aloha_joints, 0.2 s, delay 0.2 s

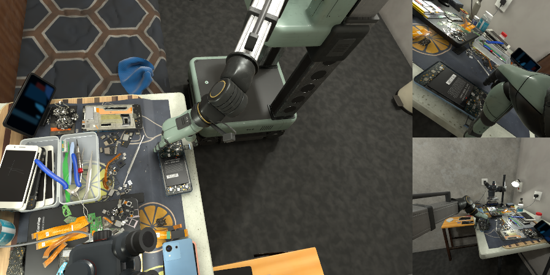R joints -59 85 85 113 -35 -64 64, 474 533 18, 3 0 -100, 100 8 3, 70, tips 15 -11 123, 15 104 124, 6 43 74, -10 40 66. Torso joints 516. Camera 540 828 725, -20 -40 -90, -97 17 14
[-1.025, 1.479, 0.085, 0.113, -0.604, -1.120, 1.120, 0.73, 0.015, -0.011, 0.123, 0.015, 0.104, 0.124, 0.006, 0.043, 0.074, -0.010, 0.040, 0.066, 0.516]

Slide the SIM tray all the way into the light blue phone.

[-1.023, 1.470, 0.085, 0.113, -0.609, -1.111, 1.125, 0.73, 0.015, -0.011, 0.124, 0.015, 0.104, 0.124, 0.006, 0.044, 0.074, -0.010, 0.040, 0.066, 0.516]
